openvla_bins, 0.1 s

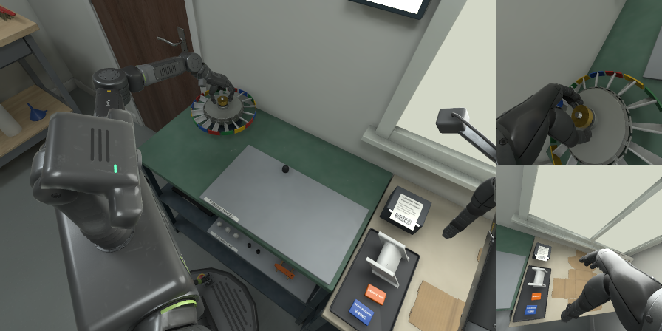R 350 73 439, 2 59 80, 87 -41 28, 96, tips 15 -12 123, 21 106 124, 4 106 125, -13 107 122, -28 104 102. L -112 -282 1224, 0 60 80, -94 27 -20, 51, tips 15 -14 124, 24 -80 126, 6 -80 126, -10 -42 57, -22 -41 51. Base. Camera 943, -1 -59 -80

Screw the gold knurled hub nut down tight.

128 128 128 128 128 128 255 128 128 128 128 128 128 128 128 128 128 128 128 128 128 128 128 128 128 126 113 108 140 128 128 128 128 128 128 129 128 128 128 128 127 128 128 128 128 128 128
